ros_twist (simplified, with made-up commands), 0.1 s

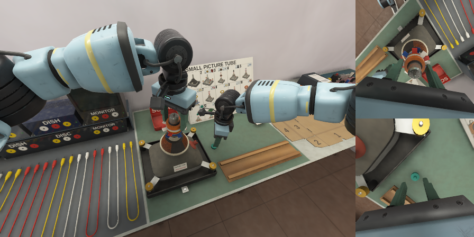R 569 -175 58, -1 0 -100, 98 -20 -1, 43. L 497 9 249, 1 0 -100, 58 82 0, 58. Base. Head 0 44. Camera 195 -1 556, 72 0 -70, -1 -100 0

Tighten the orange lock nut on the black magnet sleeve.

right_twist: {linear: {x: 0.000, y: 0.000, z: 0.000}, angular: {x: 0.00, y: 0.00, z: 0.00}}
right_gripper: {position: 0.043}
left_twist: {linear: {x: -0.001, y: 0.003, z: -0.005}, angular: {x: -0.01, y: 0.01, z: 2.10}}
left_gripper: {position: 0.058}
cmd_vel: {linear: {x: 0.000, y: 0.000}, angular: {z: 0.00}}
head: {pan: 0.00, tilt: 0.00}
